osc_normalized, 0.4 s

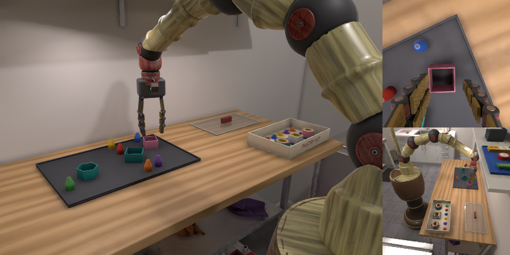R 702 -350 77, -1 0 -100, -71 -71 1, 54. Base. Camera 125 512 446, 41 -85 -33, -90 -45 2

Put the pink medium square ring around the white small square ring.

[0.030, 0.026, -0.025, 0.000, 0.000, 0.000, 0.18, 0.000, 0.000, 0.000]
